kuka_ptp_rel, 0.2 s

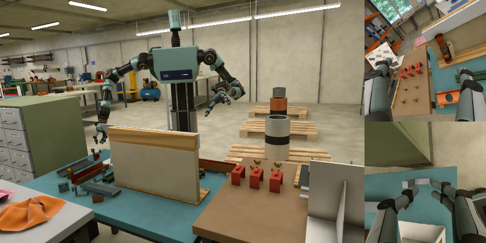R joints -49 69 97 37 -43 -129, 239 -593 86, 11 -27 -96, -91 37 -21, 25, tips 0 -21 145, 12 21 146, -12 20 147. L joints -15 35 130 17 -42 76, 535 286 366, 91 -14 -39, -34 -78 -52, 126, tips 0 75 145, 12 -74 147, -12 -74 147. Torso joints 817. Base. Camera 1850 320 614, -96 -17 -23, -16 99 -6

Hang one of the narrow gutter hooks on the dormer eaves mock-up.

R: PTP_REL {A1 3.50, A2 -4.92, A3 -2.71, A4 -0.61, A5 -1.14, A6 -5.44}
R: GRIP(21.8)
R: SET_thumb({thumb_x 0.0, thumb_y 4.4, thumb_z -1.1})
R: SET_index({index_x 0.0, index_y -2.8, index_z -0.8})
R: SET_middle({middle_x 0.0, middle_y -3.8, middle_z -0.6})
L: PTP_REL {A1 -0.05, A2 0.05, A3 0.08, A4 -0.06, A5 -0.01, A6 0.09}
